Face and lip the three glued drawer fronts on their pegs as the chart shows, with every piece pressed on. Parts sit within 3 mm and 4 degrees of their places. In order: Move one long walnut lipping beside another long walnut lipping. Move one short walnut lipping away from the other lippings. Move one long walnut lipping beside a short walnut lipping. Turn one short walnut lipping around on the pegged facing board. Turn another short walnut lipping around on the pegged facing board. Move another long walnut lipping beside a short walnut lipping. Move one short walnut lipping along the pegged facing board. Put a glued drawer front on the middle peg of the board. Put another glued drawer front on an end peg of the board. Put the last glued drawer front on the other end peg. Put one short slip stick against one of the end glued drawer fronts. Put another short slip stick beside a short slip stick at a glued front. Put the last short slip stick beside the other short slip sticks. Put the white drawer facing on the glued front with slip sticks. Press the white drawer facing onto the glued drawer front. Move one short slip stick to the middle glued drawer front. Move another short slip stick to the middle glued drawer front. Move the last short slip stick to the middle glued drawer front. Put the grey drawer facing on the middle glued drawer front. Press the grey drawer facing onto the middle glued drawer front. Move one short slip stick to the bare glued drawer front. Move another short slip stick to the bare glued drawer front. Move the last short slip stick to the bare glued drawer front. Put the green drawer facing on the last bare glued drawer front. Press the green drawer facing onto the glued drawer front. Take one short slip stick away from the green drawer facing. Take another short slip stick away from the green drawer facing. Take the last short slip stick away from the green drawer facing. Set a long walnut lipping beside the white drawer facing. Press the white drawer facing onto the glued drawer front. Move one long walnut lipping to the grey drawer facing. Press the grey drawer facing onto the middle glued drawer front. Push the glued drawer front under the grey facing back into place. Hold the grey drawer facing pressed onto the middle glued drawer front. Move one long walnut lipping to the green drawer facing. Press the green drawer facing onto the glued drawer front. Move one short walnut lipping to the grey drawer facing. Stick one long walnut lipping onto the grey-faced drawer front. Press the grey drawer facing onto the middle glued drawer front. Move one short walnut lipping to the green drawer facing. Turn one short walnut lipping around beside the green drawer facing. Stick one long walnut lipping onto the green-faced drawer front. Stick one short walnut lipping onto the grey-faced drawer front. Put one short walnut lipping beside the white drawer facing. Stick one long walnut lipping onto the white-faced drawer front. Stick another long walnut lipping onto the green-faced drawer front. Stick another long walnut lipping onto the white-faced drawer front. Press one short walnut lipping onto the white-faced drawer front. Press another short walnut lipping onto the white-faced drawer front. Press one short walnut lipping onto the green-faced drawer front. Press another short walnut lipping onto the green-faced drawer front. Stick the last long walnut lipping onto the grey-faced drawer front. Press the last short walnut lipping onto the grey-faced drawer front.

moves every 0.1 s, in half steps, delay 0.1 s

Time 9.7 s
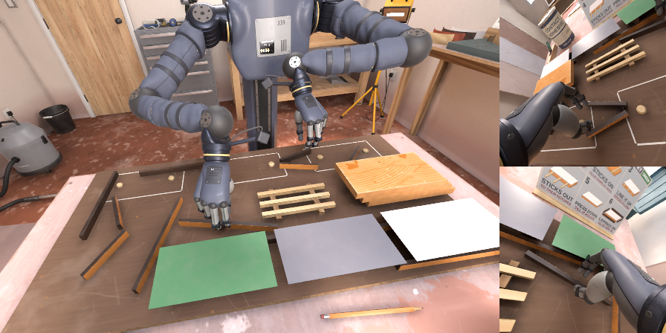C539 R479606334500600499489499401023t515528624i524565625m506565625r490541566l479539560e418565409 L535598398500600500459500591031t515476624i524430626m506430625r490460566l479461559e605541417

L488540512
L495520504
hold
L500502500
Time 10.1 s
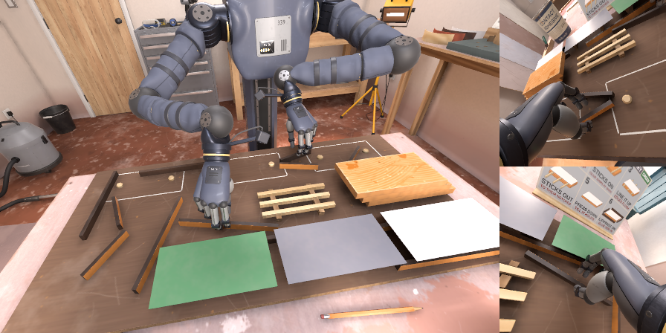C539 R479606334500600499489499401023t515528624i524565625m506565625r490540566l479539560e418565409 L532606402500600500457500590031t515476624i524430626m506430625r490460566l479461559e600545416

hold
hold
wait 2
L500504500
hold
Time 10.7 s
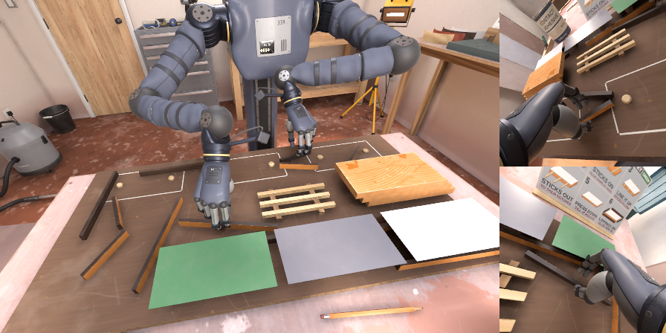C539 R479606334500600499489499401023t515528624i524565625m506565625r490540566l479539560e418565409 L532606402500600500458500591031t515476624i524430626m506430625r490460566l479461559e600545416

hold
hold
L500512500t500496500i500506499m500504500
L500524500
L500528500500498500500t500496500i500506500m500504500
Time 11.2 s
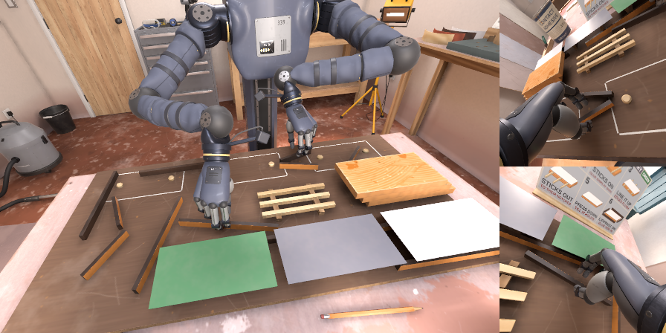C539 R479606334500600499489499401023t515528624i524565625m506565625r490540566l479539560e418565409 L532608401500600500458500591027t515475624i524433625m506432625r490460566l479461559e600546417

L500524500t500496500i500504500m500505500
L497514499i500504500
L500506500t500497500i500505500m500505500
Lt500497500i500504500m500505500
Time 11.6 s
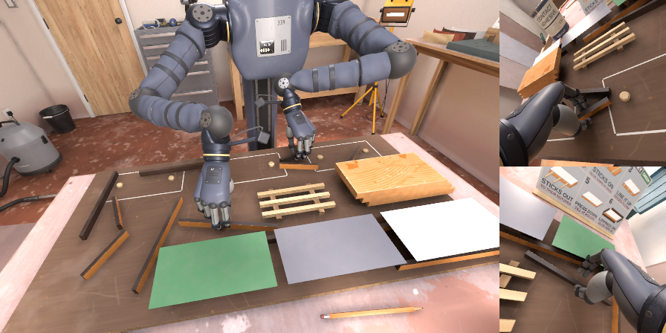C539 R479606334500600499489499401023t515528624i524565625m506565625r490540566l479539560e418565409 L531611401500600500457500590018t515471624i524438625m506437625r490460566l479461559e599548417

Lt500496500i500504500m500505500
Li500504500m500505500
L500500500t500496500m500503500
L500486500t500496500
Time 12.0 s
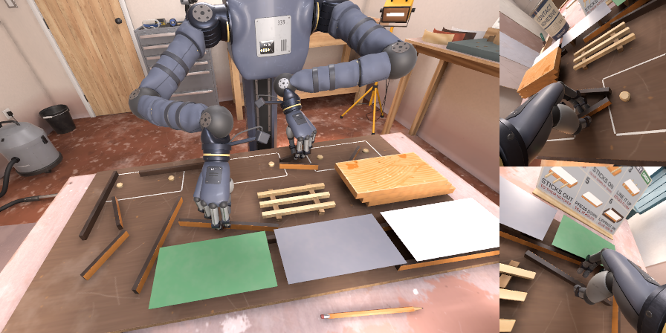C539 R479606334500600499489499401023t515528624i524565625m506565625r490540566l479539560e418565409 L532611401500600500457500590009t515467624i524443625m506442625r490460566l479461559e599548417

L504474500500498500500t500496499i499502499m500502499r500500499
L526478503500488500500t501489496i499506498m500506497r500500497l500500498e517474498
L549486505500476500500t502482493i498509496m499509495e526458498
L567490505500468500500t501484494m499508496r500500497l501500497e537446502
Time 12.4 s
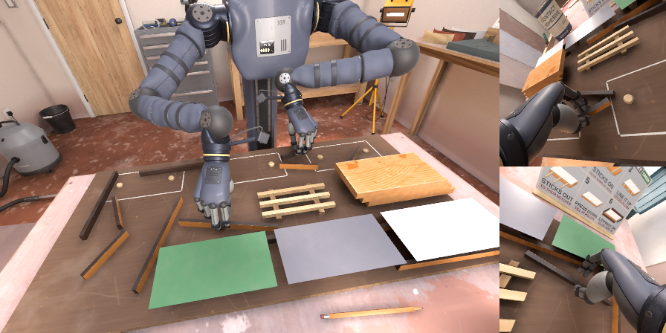C539 R479606334500600499489499401023t515528624i524565625m506565625r490540566l479539560e418565409 L534607402500600500453500588007t515465624i524444625m506444625r490460565l479461559e601545417

L576490505500464500500t501482494i498510497m499509496r500500497e546456511
L579492506502462499500t502481493i498510496r500500497l501499498e549470518
L580494508502462499500m500510496r500500497l500500498e545466520
L581496507500462500500t502482493i498509496m499509496r500500497l500500498e548468526
